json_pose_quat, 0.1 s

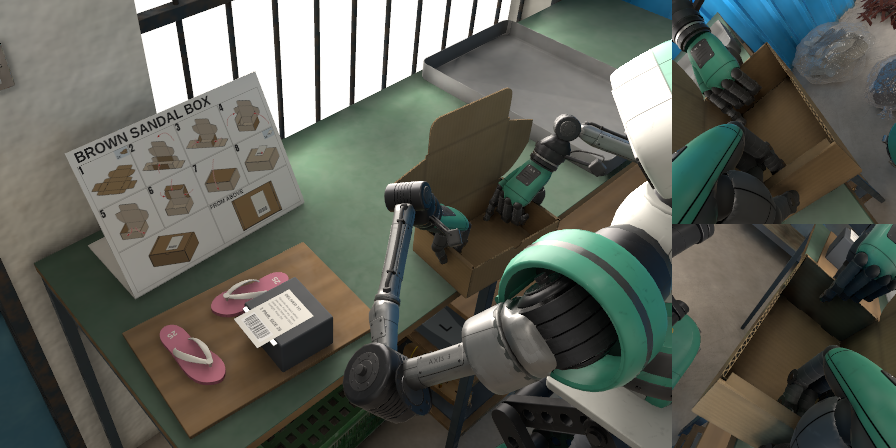R 369 -208 848, -1 -2 -100, 11 99 -2, 7, tips 15 12 125, 19 33 101, 5 35 95, -10 34 101, -28 97 106. L 386 -1 878, 1 1 -100, 11 99 1, 0, tips 16 -41 122, 18 -58 123, 6 -46 63, -10 -43 56, -22 -41 51. Base. Camera -189 792 1867, 54 -48 -69, -66 -75 1
{"right": {"position": [0.369, -0.208, 0.848], "rotation": [0.003, -0.054, -0.999, 0.010], "gripper": 0.007, "thumb": [0.015, 0.012, 0.125], "index": [0.019, 0.033, 0.101], "middle": [0.005, 0.035, 0.095], "ring": [-0.010, 0.034, 0.101], "little": [-0.028, 0.097, 0.106]}, "left": {"position": [0.386, -0.001, 0.878], "rotation": [0.006, 0.054, 0.999, 0.003], "gripper": 0.000, "thumb": [0.016, -0.041, 0.122], "index": [0.018, -0.058, 0.123], "middle": [0.006, -0.046, 0.063], "ring": [-0.010, -0.043, 0.056], "little": [-0.022, -0.041, 0.051]}, "base": [0.000, 0.000, 0.000]}

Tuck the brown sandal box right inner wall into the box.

{"right": {"position": [0.369, -0.208, 0.842], "rotation": [0.004, -0.053, -0.999, 0.006], "gripper": 0.000, "thumb": [0.016, 0.019, 0.125], "index": [0.019, 0.033, 0.102], "middle": [0.005, 0.037, 0.097], "ring": [-0.010, 0.036, 0.104], "little": [-0.028, 0.098, 0.106]}, "left": {"position": [0.385, -0.001, 0.868], "rotation": [0.002, 0.055, 0.998, 0.007], "thumb": [0.019, -0.067, 0.109], "index": [0.020, -0.034, 0.112], "middle": [0.006, -0.045, 0.063], "ring": [-0.010, -0.042, 0.056], "little": [-0.021, -0.041, 0.051]}}
